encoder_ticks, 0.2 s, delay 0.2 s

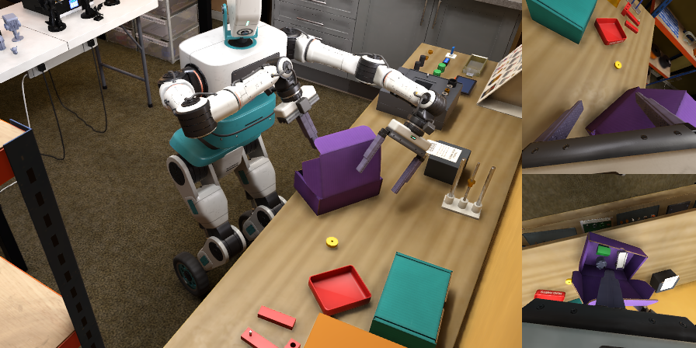R joints 108 27 -85 123 83 -83 103, 417 -7 173, 44 22 -87, 2 97 26, 0. L joints 87 18 -71 43 -68 89 -14, 609 61 122, -9 -62 -78, -62 -58 53, 124. Torso joints 281. Base. Camera 1157 -957 1064, -54 53 -65, 68 73 2
3281,2353,1086,3442,2993,1108,3221,0,3039,2254,1239,2536,1274,3055,1888,124,281,0,0,2048

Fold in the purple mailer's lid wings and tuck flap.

3288,2444,1039,3584,2923,1099,3172,30,3064,2408,1226,2697,1205,3036,1819,48,281,0,0,2048
